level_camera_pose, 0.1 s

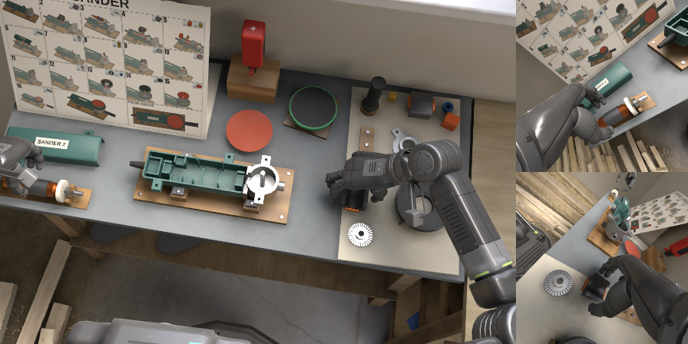R 202 1106 381, 0 100 0, -98 0 21, 65, tips 15 7 124, 23 87 125, 6 87 125, -10 40 66, -21 39 60. L -445 1063 400, -3 99 -17, -16 -17 -97, 47, tips 15 -16 124, 24 -78 126, 6 -78 125, -10 -40 66, -21 -39 60. Base. Camera 1143, 0 93 36, 100 0 0
R550777345500600500402500521065t500500500i500500500m500500500r500500500l500500500 L389766350497599483484483403047t500500500i500500500m500500500r500500500l500500500 B500500500

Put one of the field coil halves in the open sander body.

R550777345500600500402500521047t500511500i500488500m500489500l500499499
